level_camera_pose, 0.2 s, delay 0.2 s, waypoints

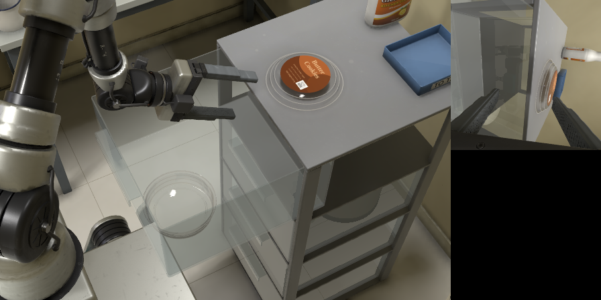R 21 1050 885, 87 42 26, 40 -91 13, 100. Camera 1269, -1 81 58, 100 1 0
R505762471587542526540409513100

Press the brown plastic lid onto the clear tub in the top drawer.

R510762474587542526540409512100
